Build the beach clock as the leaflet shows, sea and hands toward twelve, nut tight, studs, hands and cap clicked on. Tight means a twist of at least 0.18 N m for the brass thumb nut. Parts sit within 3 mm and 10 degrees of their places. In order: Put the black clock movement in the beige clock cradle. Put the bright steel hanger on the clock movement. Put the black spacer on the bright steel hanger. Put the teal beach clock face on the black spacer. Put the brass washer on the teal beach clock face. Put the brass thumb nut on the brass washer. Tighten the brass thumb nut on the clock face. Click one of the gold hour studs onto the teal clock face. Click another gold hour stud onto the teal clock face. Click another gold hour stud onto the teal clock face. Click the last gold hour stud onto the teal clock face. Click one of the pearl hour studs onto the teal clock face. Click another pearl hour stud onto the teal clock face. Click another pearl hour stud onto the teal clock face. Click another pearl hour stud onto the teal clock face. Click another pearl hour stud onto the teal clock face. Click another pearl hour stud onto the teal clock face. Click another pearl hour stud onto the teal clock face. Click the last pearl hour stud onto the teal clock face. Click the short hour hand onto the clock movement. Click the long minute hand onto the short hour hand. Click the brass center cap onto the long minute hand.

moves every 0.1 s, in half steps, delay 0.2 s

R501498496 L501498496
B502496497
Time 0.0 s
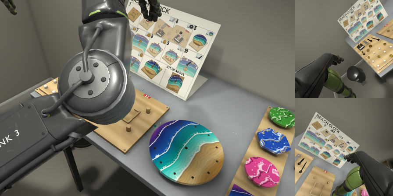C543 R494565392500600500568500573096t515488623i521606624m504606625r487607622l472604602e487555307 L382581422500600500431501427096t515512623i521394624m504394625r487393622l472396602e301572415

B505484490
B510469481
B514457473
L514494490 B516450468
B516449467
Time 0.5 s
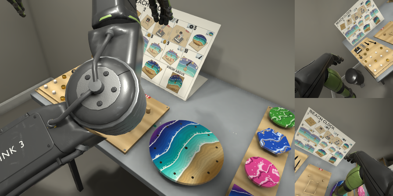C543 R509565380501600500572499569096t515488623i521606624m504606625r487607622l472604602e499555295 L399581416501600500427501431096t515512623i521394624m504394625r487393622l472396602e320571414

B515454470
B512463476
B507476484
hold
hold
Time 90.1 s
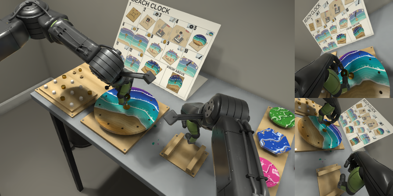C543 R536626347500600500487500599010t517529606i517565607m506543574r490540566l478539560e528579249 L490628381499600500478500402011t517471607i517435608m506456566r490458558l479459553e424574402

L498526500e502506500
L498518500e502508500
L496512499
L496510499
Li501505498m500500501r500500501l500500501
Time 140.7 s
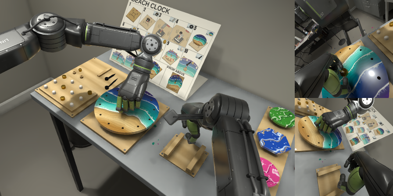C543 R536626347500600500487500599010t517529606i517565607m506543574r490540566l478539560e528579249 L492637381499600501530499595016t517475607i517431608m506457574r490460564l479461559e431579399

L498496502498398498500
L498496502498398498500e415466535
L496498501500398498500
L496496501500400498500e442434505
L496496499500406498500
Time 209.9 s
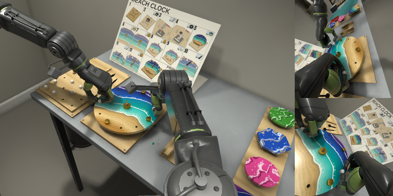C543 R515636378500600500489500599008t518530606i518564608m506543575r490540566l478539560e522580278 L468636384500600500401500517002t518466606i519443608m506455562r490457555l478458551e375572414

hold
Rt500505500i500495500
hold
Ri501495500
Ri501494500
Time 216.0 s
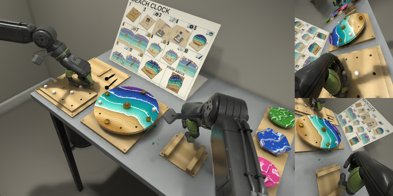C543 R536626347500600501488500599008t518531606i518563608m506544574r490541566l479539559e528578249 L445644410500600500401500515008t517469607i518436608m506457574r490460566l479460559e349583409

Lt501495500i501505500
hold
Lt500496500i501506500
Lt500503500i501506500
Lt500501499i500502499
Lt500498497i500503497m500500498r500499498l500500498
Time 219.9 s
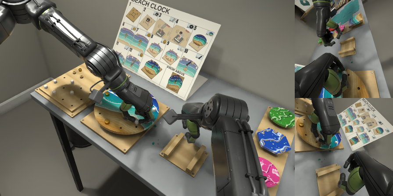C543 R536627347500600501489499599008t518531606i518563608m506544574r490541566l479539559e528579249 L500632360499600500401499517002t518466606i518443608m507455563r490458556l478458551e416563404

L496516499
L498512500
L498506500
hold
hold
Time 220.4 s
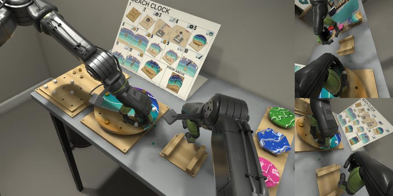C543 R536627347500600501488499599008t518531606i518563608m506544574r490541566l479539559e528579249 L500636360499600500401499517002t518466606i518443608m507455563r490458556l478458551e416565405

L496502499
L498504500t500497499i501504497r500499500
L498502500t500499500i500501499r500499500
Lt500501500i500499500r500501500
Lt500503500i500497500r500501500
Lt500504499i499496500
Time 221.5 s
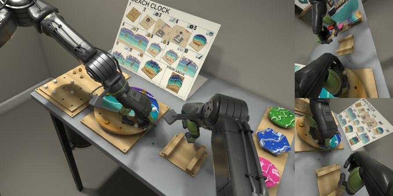C543 R536627347500600501488499599008t518531606i518563608m506544574r490541566l479539559e528579249 L500637360499600500401499517008t518470606i518437608m507456565r490459557l478459552e416565405

L493466503m500500504r500500502l500501504
L475454514m500499503r500500502
L455454529r500500502e442478517
L434470546r500500502l501500501e421490525
L420488556r500500502e408506529
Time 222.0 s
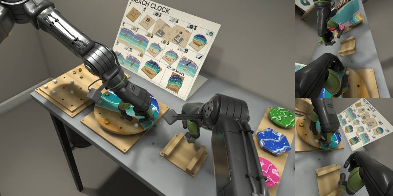C543 R537627347500600501488499599008t518531606i518563608m506544574r490541566l479539559e528579249 L497629362500600500401500516008t518470606i518436608m507457573r490460564l478461558e409561407

L415498559e400514526
L415500559
L416498557500498500500
L416498557
L416500557
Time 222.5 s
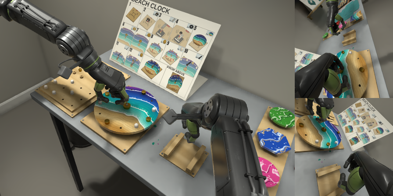C543 R536627347500600501488499599008t518531606i518563608m506544574r490541566l479539559e528579249 L475627377500600500401500516008t518470606i518436608m507456574r490460566l479461559e380566413

L416498557500500502500e398534489
L416498557
R498498498 L418500555
L422504552
L432508545502498502500
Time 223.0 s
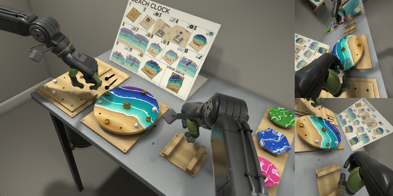C543 R536626347500600501488499599008t518531606i518563608m506544574r490541566l479539559e528579249 L452627393501600500401501515008t518470606i518436608m507456574r490460566l479461559e352577409

L452524531
L475536516
L489536506
L496530501
L498516498
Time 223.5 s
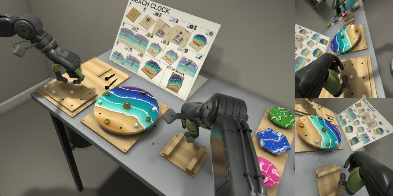C543 R536626347500600500489500599008t518531606i518563608m506544574r490541566l479539559e528579249 L439632402500600500401500515008t518470606i518436608m507456574r490460566l479461559e341585405

L500504498500500500500
hold
hold
hold
hold
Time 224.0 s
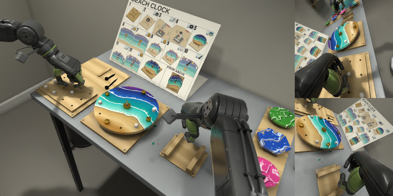C543 R536626347500600500488500599008t518531606i518563608m506544574r490541566l479539559e528579249 L439637402500600500401500515008t518470606i518436608m507456574r490460566l479461559e341585405

L501496496
L501496494
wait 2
L500498498
hold
L498504498
L498514498
L498520498
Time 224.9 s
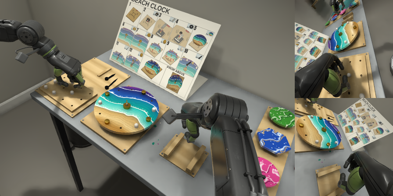C543 R536626347500600500488500599008t518531606i518563608m506544574r490541566l479539559e528579249 L439637402500600500401500515008t518470606i518436608m507456574r490460566l479461559e341585405

L498522498
L498522498
L500518498
L500512498
hold
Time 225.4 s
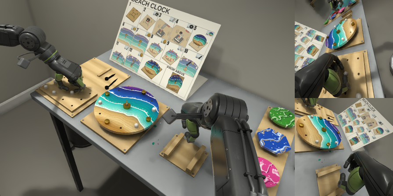C543 R536626347500600500488500599008t518531606i518563608m506544574r490541566l479539559e528579249 L439643402500600500401500515008t518470606i518436608m507456574r490460566l479461559e341586405

hold
Lt499495501i500505500
hold
Li500505500
Lt500499500i501506500
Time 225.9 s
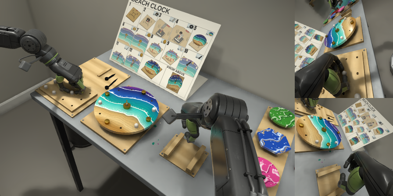C543 R536626347500600500488500599008t518531606i518563608m506544574r490541566l479539559e528579249 L439644402500600500401500515003t517467607i518440608m507456574r490460566l479461559e342586405

Lt500502499i500502499
Lt501499497i501503497m500500499r500500498l500500499
L498496498t501496497i501503497m500500497r500500497l500500497
L498482498t501496498
L501464496t500496499i500504499m500500497r500500497
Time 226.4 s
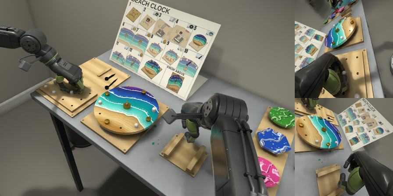C543 R536626347500600500489500599008t518531606i518563608m506544574r490541566l479539559e528579249 L439644402500600500401500515002t518466606i519442607m507456573r490460564l479461558e341586405

L507442497m500500497r500500497l501499498
R496498497 L519430497m500500497l501499498
R483498503 L551444498t500495498i501505498m500500497r500500497l500499498
R466498511 L579468499e582448534
R440498520 L596486498500502500500m500500497r499499497l500500498e594450534
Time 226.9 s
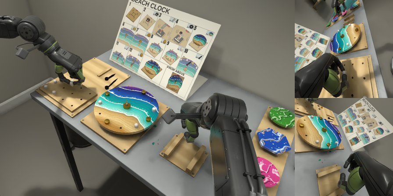C543 R534626348500600501489500599008t518531606i518563608m506544574r490541566l479539559e528578249 L444631402500600500401500515002t518466606i518443608m507456568r491460560l479460555e346582407

R417498525 L598494498e599460526
R404496529 L596500498m500500497l500499498e602468519
R400498530e493476539 L596500498500502498500e599474512
R404496529e493476543 L590498497m500499498r500499499l500499498
R417500525e491480543 L578500497
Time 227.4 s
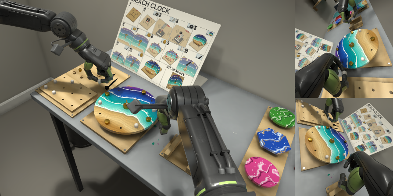C543 R513627355501600500489500599008t518531606i518563608m506544574r490541566l479539559e527574256 L471629402499600500401499516001t517466606i519443608m507456564r490459557l478459552e374571414

R445512515 L549510498
R475522506 L520520499r500499499
R492514501 L504512499
L500502498
L498498498
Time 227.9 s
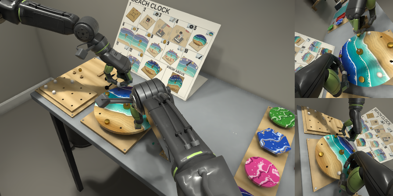C543 R500630359500600500489500599008t518531606i518563608m506544574r490541566l479539559e526572263 L483632402500600500401500517002t517466606i519443608m507455563r490457556l478458551e386571414

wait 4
L498498498
hold
L498498498
hold
hold
R501508496 L498506498
R501518496 L498514498
R501522496 L498516498
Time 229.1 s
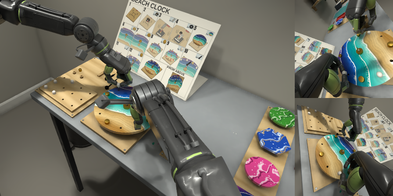C543 R500630359500600500489500599008t518531606i518563608m506544574r490541566l479539559e526572263 L482632403500600500401500517002t517466606i519443608m507455563r490457556l478458551e386571414

R500520498 L498512498
R500518498 L498506498
R498514498
R498508498
hold
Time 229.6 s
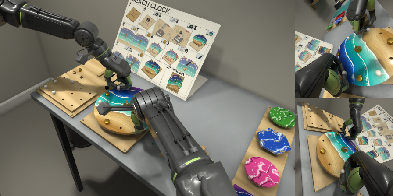C543 R501636359500600500489500599008t518531606i518563608m506544574r490541566l479539559e526576263 L482636403500600500401500516002t517466606i519443608m507455563r490457556l478458551e386572415

hold
Rt500505500i501495500
hold
Ri501495500
Ri500497500
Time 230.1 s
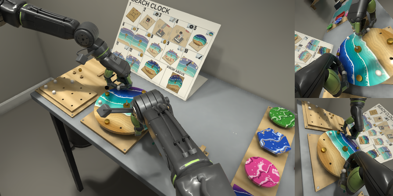C543 R501637359500600500489500599003t518534606i518560608m506544574r490541566l479539559e526576263 L482636403500600500401500516002t517466606i519443608m507455563r490457556l478458551e386572415

Rt500499499i500498498 Lt502496499
Rt500501498i500496497m500500497r500500497l500500498
Rt500502498
Rt500504498i501495498m500500497l500500497
Rm500500497r500500497
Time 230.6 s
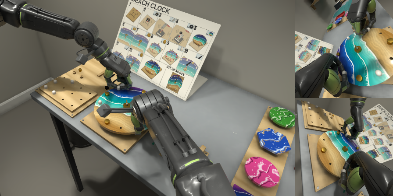C543 R501637359500600500489500599002t518534606i518558607m506544572r490541564l479539558e526576263 L482636403500600500401500516002t518466606i519443608m507455563r490457556l478458551e386572415

R499498496m500500497l501500498
Rt500502500i500497499m500500497r500500497l501501498
Rm500500497r500500497l500500498 Lt500494497i501507496m500500501l500500501
Rt501505498i501494497r499501498l500501498 Lt501488494i502512493m500500502r500500501
Rt501507496i502491495m500500498r499501498 Lt502482490i504517489m500500501
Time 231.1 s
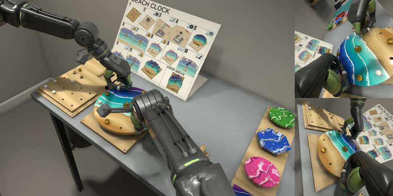C543 R500637359500600500489500599001t518534606i518558608m507544567r491541560l479540555e526576263 L482636403500600500401500517002t518466606i518443608m507455563r490457556l478458551e386572415

Rt501508496m500501498l500501498 L498502498
Rt501510495i502489494m500501498r500501498 L498506498i504518488m500500499r500500499
R498502498t501512494i502487493m500501498r500501498l500501498 L498508498
R498508498t501513493i503485491 L501508496r500499499
R499512496t502515492i504484490m500500499r500501499 L501510496
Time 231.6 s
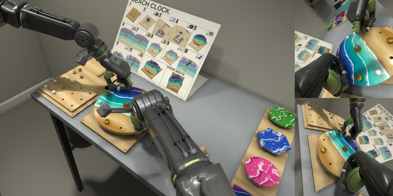C543 R500637359500600501489500599001t518535606i518558608m507545564r490542557l478541552e526576263 L482637403500600500401500517001t518465606i518443608m507455563r490458556l478458551e386573415

R501516496t502517490i504482488r500501499 L498514498
R501520496t502516491 L498518498
R501522496 L498520498
R499522496 L498520498
hold
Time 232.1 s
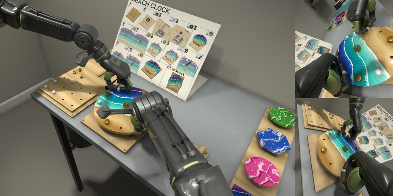C543 R501637359501600502489498599002t518535605i518558608m507545563r490543556l478542551e526577263 L482638402501600500401501516001t518466605i518443607m507455563r490457556l478458551e386574415

hold
R499514496 L498512498
R499508496t501513494i503486492 L498506498t501486493i503514493
R499502496t500504498i501495498 L498500498t500495498i501505498
R499498496t500499500i500501500 L498494498t500501500i500499500
R499496496t500496501i500503500 Lt500504500i500497500
R499494496 L498492498t500501500i500500499
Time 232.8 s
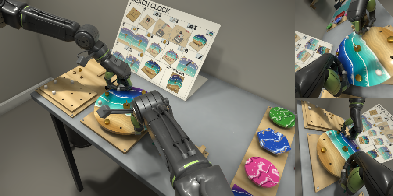C543 R500637359500600501489499599002t518535605i518558608m507545563r490543556l478542551e526577263 L482638403500600500401500517002t518466606i518443608m507455563r490457556l478458551e386573415

R499482496t500498500e498486500 L498480498t500502500i500499500
R503468496i499502500m500500502r500499501l500499501e499482496 L492468499i500498500
R517452493m500499505r500499502l500500503e498478489 L464470508i499496500m500501503r500501502l500500501
R537446486t500500501m500498507r500498506l500498505 L436482520i499496500m500501506r500500504e433500499
R560462478t500499501i500501500m500499507r500499504l500499503 L415492526t499500500r500501504l501503504
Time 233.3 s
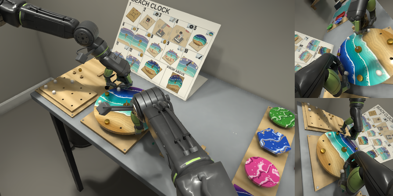C543 R501633359500600500488500599007t518532605i518562608m507545564r490542557l478541552e526573262 L481633403500600500401500517006t518469606i518440607m507455563r490457556l478458551e382572415

R580484471m500500506r500497504l501498504 L408494527m500500506r500503504l501503504
R588498468r500498503 L406498529500498502500m499500505r500503504l501502505
R588500468r500499503l501499503 L408498529m499500504r500501504
R584500469 L406498529r500499503l500499503
R574500472r500501501l500500502 L406498529m500500502r500500502l500500502
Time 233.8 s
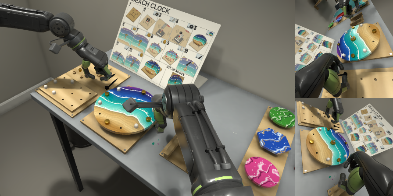C543 R521626352500600501489499599007t518531606i518563608m507544573r490539563l479539558e527576252 L457632411500600500401500516007t517469606i518436608m506457572r490460562l479461557e357578411

R554498481r500501501 L419502525r500500502
R535498487r500501501 L436510520
R515498492r500501501 L462520510
Rr500500501 L486524502
R500498498 L498516500
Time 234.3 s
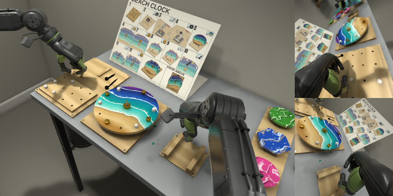C543 R536626347500600501488500599007t518531606i518563608m507544574r490540565l478539560e528579249 L436634418500600500401500515007t517469606i518436608m506457574r490460566l478461559e340586404

L500504498500498500500
hold
hold
L500496498
hold
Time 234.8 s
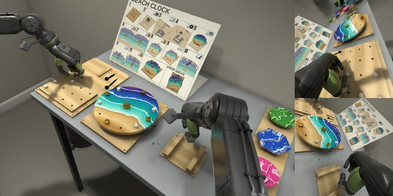C543 R536626347500600500488500599007t518531606i518563608m507544574r490540566l479539560e528579249 L435637418500600500401500515007t517469606i518436608m506457574r490460566l478461559e340586404

hold
L502496498
hold
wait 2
L499508496
L497518495
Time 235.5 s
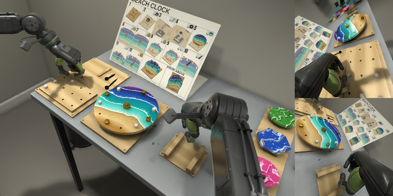C543 R536626347500600500488500599007t518531606i518563608m507544574r490540566l479539560e528579249 L436637418500600500401500515007t517469606i518436608m506457574r490460566l478461559e340586404

L497522495
L498522498
L498520498
L498516498
L500508498
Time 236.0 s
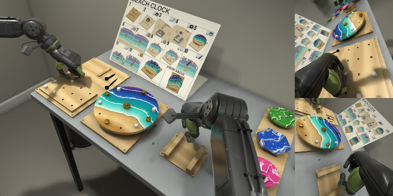C543 R536626347500600500488500599007t518531606i518563608m507544574r490540566l479539560e528579249 L435642418500600500401500515007t517469606i518436608m506457574r490460566l478461559e340587404

hold
hold
Lt500496500i500505500
hold
hold
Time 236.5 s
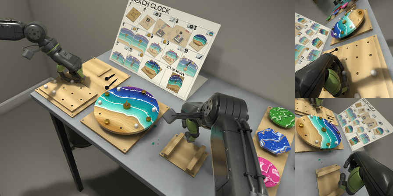C543 R536626347500600500488500599007t518531606i518563608m507544574r490540566l479539560e528579249 L435644418500600500401500515006t517468606i518437608m506457574r490460566l478461559e341587404

Lt500498501i501505500
Lt500502500i500501499
Lt501500499i501503498m500500498r500500499l501500499
L498496498t501498498i501503498m500500497r500500497l501500497
L498480498m500500497
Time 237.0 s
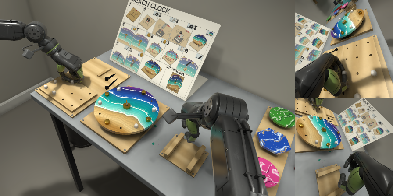C543 R536626347500600500488500599007t518531606i518563608m507544574r490540566l479539560e528579249 L435644418500600500401500515003t518467606i518441607m506457574r490460566l479461559e341587404

L501460496t500495498i500504499m500500497r500500497
L511438494m500500497r500500497l501499497
L526426488m500500497
Re500500502 L554444479i501504498m500500497r500500497e547468524
L584472467i501505498m500500497r500500497l500500498e570454532
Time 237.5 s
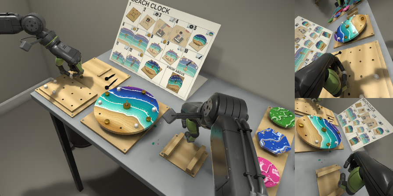C543 R536626347500600500488500599007t518531606i518563608m507544574r490540566l479539560e528579249 L438632417500600500401500515001t518466605i518442608m506457569r491460561l479460555e342585405

Re500494502 L597490463m500500497l500500498e586456532
L598498461500502500500
L598498461m500500497r499499498l500499499
L598498461
L598498461
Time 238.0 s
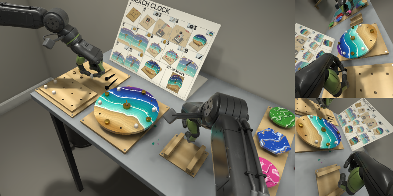C543 R536626347500600500488500599007t518531606i518563608m507544574r490540566l479539560e528578249 L463629408499600500401499516001t518466606i519442608m506457565r490460558l479460552e365574413

L598498461m500498499r500499499l500499499e603474501
L598498461e600476494
L598498461e599484488
L595498463502502498500r500498499e600492482
L595496463e599498476
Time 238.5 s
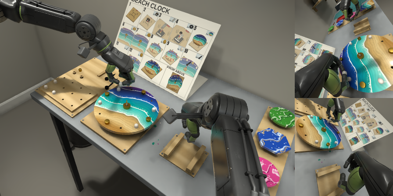C543 R536626347500600501489500599007t518531606i518563608m507544574r490540566l479539560e528578249 L490629398499600500401499516002t518466606i519442608m506455563r490458556l478459551e393568413

R498498498 L589498464e592504473
L578500468e578508472
L550510480e552510480
L522518491
L504514499
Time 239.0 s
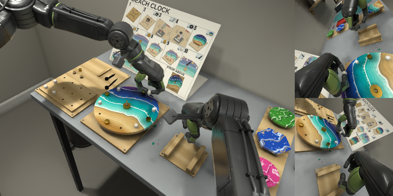C543 R537626347500600501488499599007t518531606i518563608m507544574r490540566l479539560e528578249 L512630390499600500401499517002t518466606i519442608m506455563r490457556l478458551e416569406

hold
hold
hold
L498498500
hold
L496498501
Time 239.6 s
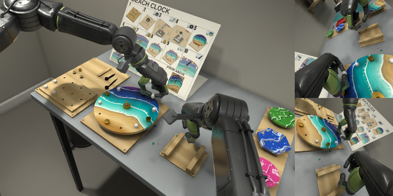C543 R536626347500600501489499599007t518531606i518563608m507544574r490540566l479539560e528578249 L513632390499600501401499517002t518466606i519442608m506455563r490457556l478458551e417570406

hold
L496500499
hold
hold
hold
L496506499
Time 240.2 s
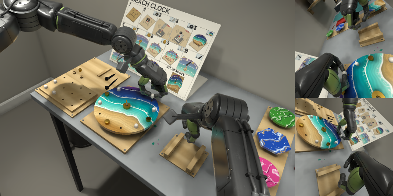C543 R536626347500600501488499599007t518531606i518563608m507544574r490540566l479539560e528578249 L513633390499600501401499517002t518466606i519442608m506455563r490457556l478458551e416570406

L496514499
L496516499
L496512497
hold
L498500500
hold
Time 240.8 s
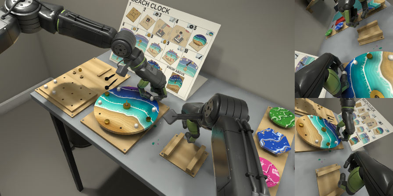C543 R536626347500600501488499599007t518531606i518563608m507544574r490540566l479539560e528578249 L512636390499600501401499517002t518466606i519442608m506455563r490457556l478458551e416571406

hold
L498500500
L498502500t500497499i501504498
Lt500499500i500501500
Lt500501500i500499500
L498498498t500503500i499497500
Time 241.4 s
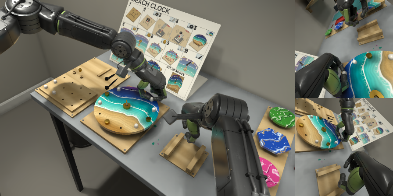C543 R536626347500600501488499599007t518531606i518563608m507544574r490540566l479539560e528578249 L512637390499600501401499517002t518466606i519442608m506455563r490457556l478458551e417572406

Lt500504500i500496500
Lt500503500
Lt500501500i500497500m500501504r500502504l500500502
Lm500502507r500501503l500501503
L498494500m500502507r500502507l501502506
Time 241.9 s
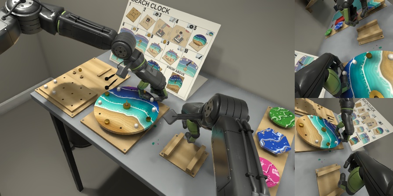C543 R536626347500600501488499599007t518531606i518563608m507544574r490540566l479539560e528578249 L512637390499600501401499517008t518470606i518438608m506455563r490457556l478458551e417572406

L496480499m500501507r500501504
L492464501m500500505r500500504l500500503
L467456503r500500502l500500502
L440456508r500500502l500500502e442472517
L415470512e421476521
